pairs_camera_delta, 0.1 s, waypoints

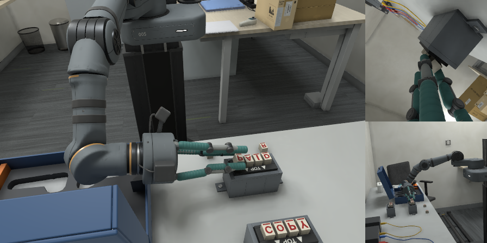R 116 73 538, 98 0 19, -13 71 69, 26. Camera 490, -5 -79 -61

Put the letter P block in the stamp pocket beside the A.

position x=+4 y=+3 z=+0 rotation rx=-1.2 ry=+0.1 rz=-0.1 grip=-5
